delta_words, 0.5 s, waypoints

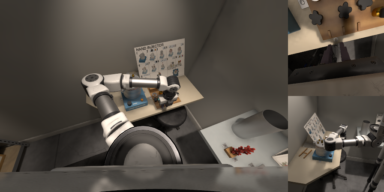R 140 577 323, 0 100 1, 95 0 30, 23. Base. Head -1 55. Camera 623, 0 82 57, 100 0 0

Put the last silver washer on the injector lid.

R right 1 down 38 tipaway 0 B500500500 E500500
